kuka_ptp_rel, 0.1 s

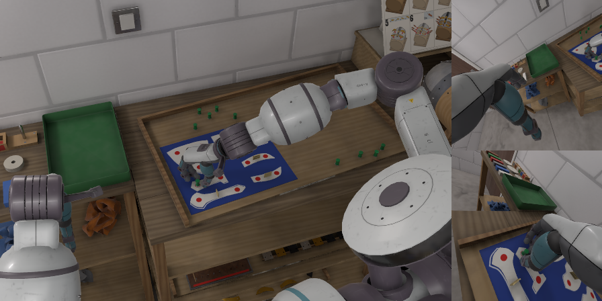R joints 148 18 -115 104 69 -47 68, 744 156 41, 3 1 -100, 85 53 3, 25, tips 21 37 154, 30 93 154, 9 71 154. L joints 44 86 33 111 88 -95 19, 561 563 310, 0 0 -100, -100 0 0, 119, tips 21 14 152, 30 -130 154, 6 -130 154. Torso joints 294. Base. Camera -179 544 1221, 61 -32 -72, -45 -89 1

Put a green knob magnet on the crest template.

R: PTP_REL {A1 0.85, A2 -0.03, A3 -0.07, A4 -0.05, A5 1.07, A6 0.11, A7 -0.46}
